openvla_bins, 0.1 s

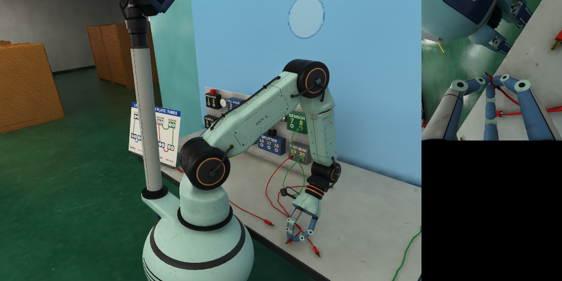R 274 319 927, -49 86 -10, 59 42 69, 7, tips 0 -12 147, 9 5 145, -11 3 146. Base. Camera 738, -7 -91 -41

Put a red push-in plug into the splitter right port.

127 120 125 129 134 126 0 128 128 128 128 128 128 128 128 128 128 128 128
